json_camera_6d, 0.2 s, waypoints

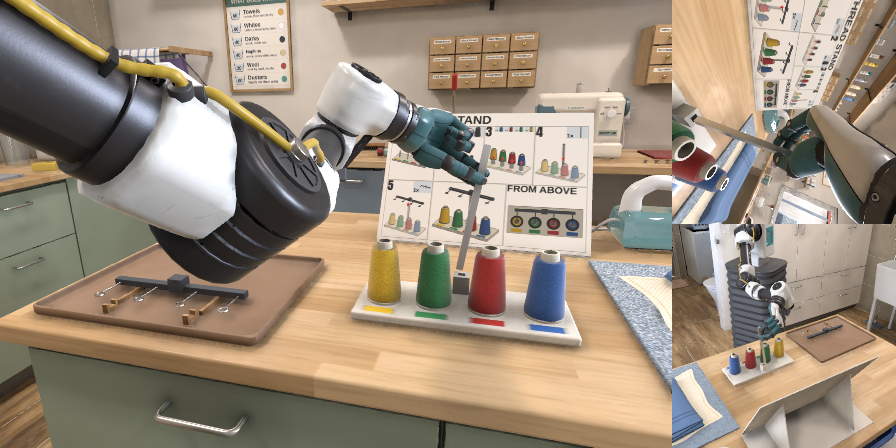R 205 -69 651, 84 53 -10, 26 -24 94, 6, tips 15 35 124, 24 56 125, 6 57 125, -10 43 56, -22 42 51. Base. Camera 317, -2 -96 -28
{"arm": {"position": [0.205, -0.069, 0.651], "rotation": [-0.476, 0.812, 0.339, 0.260, -0.238, 0.936], "gripper": 0.006, "thumb": [0.015, 0.035, 0.124], "index": [0.024, 0.056, 0.125], "middle": [0.006, 0.057, 0.125], "ring": [-0.010, 0.043, 0.056], "little": [-0.022, 0.042, 0.051]}, "base": [0.000, 0.000, 0.000]}

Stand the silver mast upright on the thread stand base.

{"arm": {"position": [0.204, -0.069, 0.651], "rotation": [-0.477, 0.811, 0.339, 0.261, -0.237, 0.936], "gripper": 0.000, "thumb": [0.016, 0.045, 0.121], "index": [0.023, 0.050, 0.123], "middle": [0.006, 0.053, 0.123], "ring": [-0.010, 0.043, 0.056], "little": [-0.021, 0.041, 0.051]}, "base": [0.000, 0.000, 0.000]}
